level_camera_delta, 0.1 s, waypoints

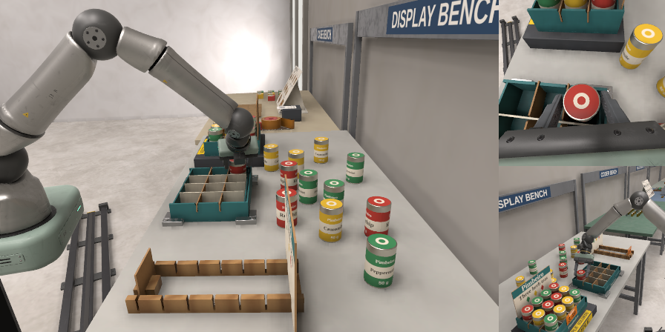R -55 372 975, -8 75 66, 99 -1 13, 61. Base. Camera 449, -2 36 93, 100 5 0

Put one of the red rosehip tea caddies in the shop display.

R500498500500501501498 B500500500
